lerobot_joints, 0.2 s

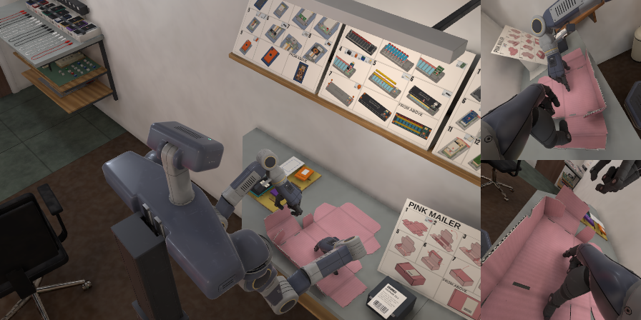R joints -2 27 10 63 34 -88 -89, 505 -122 10, 2 3 -100, 17 99 3, 77, tips 14 -18 119, 15 105 124, 6 44 74, -10 40 67, -21 39 60. L joints -14 31 7 89 25 -104 -54, 477 61 149, -3 9 -100, -33 94 10, 18, tips 17 -24 107, 17 -70 107, 7 -43 74, -10 -40 65, -22 -39 59. Torso joints 696. Base. Camera -369 -809 1545, 44 59 -68, 78 -63 -5
{"right_j1.pos": -1.6, "right_j2.pos": 27.3, "right_j3.pos": 10.1, "right_j4.pos": 63.3, "right_j5.pos": 34.3, "right_j6.pos": -88.2, "right_j7.pos": -88.6, "right_grip.pos": 80, "right_thumb_x.pos": 14.5, "right_thumb_y.pos": -17.5, "right_thumb_z.pos": 118.6, "right_index_x.pos": 15.4, "right_index_y.pos": 105.5, "right_index_z.pos": 123.8, "right_middle_x.pos": 6.0, "right_middle_y.pos": 43.5, "right_middle_z.pos": 74.4, "right_ring_x.pos": -10.3, "right_ring_y.pos": 39.7, "right_ring_z.pos": 67.0, "right_little_x.pos": -21.1, "right_little_y.pos": 39.3, "right_little_z.pos": 59.9, "left_j1.pos": -14.0, "left_j2.pos": 30.9, "left_j3.pos": 7.5, "left_j4.pos": 89.3, "left_j5.pos": 24.6, "left_j6.pos": -103.9, "left_j7.pos": -54.3, "left_grip.pos": 18, "left_thumb_x.pos": 16.9, "left_thumb_y.pos": -23.8, "left_thumb_z.pos": 106.6, "left_index_x.pos": 17.0, "left_index_y.pos": -69.5, "left_index_z.pos": 107.4, "left_middle_x.pos": 6.5, "left_middle_y.pos": -43.5, "left_middle_z.pos": 73.8, "left_ring_x.pos": -9.8, "left_ring_y.pos": -40.2, "left_ring_z.pos": 65.2, "left_little_x.pos": -21.6, "left_little_y.pos": -39.0, "left_little_z.pos": 59.1, "t1.pos": 696.1, "forward.pos": 0.0, "left.pos": 0.0, "turn_left.pos": 0.0}

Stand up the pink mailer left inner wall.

{"right_j1.pos": -1.7, "right_j2.pos": 27.2, "right_j3.pos": 9.6, "right_j4.pos": 60.7, "right_j5.pos": 32.6, "right_j6.pos": -86.8, "right_j7.pos": -89.4, "right_grip.pos": 65, "right_thumb_x.pos": 12.4, "right_thumb_y.pos": -15.0, "right_thumb_z.pos": 120.3, "right_index_x.pos": 18.7, "right_index_y.pos": 91.1, "right_index_z.pos": 127.4, "right_middle_x.pos": 5.9, "right_middle_y.pos": 43.2, "right_middle_z.pos": 74.8, "right_ring_x.pos": -10.3, "right_ring_y.pos": 39.7, "right_ring_z.pos": 67.0, "right_little_x.pos": -20.8, "right_little_y.pos": 39.3, "right_little_z.pos": 60.0, "left_j1.pos": -14.1, "left_j2.pos": 31.3, "left_j3.pos": 7.4, "left_j4.pos": 88.7, "left_j5.pos": 24.5, "left_j6.pos": -103.8, "left_j7.pos": -54.2, "left_grip.pos": 19, "left_thumb_x.pos": 16.7, "left_thumb_y.pos": -23.3, "left_thumb_z.pos": 106.6, "left_index_x.pos": 17.0, "left_index_y.pos": -69.6, "left_index_z.pos": 107.3, "left_middle_x.pos": 6.6, "left_middle_y.pos": -43.5, "left_middle_z.pos": 73.2, "left_ring_x.pos": -9.9, "left_ring_y.pos": -40.4, "left_ring_z.pos": 65.4, "left_little_x.pos": -21.4, "left_little_y.pos": -39.0, "left_little_z.pos": 59.3, "t1.pos": 694.9, "forward.pos": 0.0, "left.pos": 0.1, "turn_left.pos": 0.0}
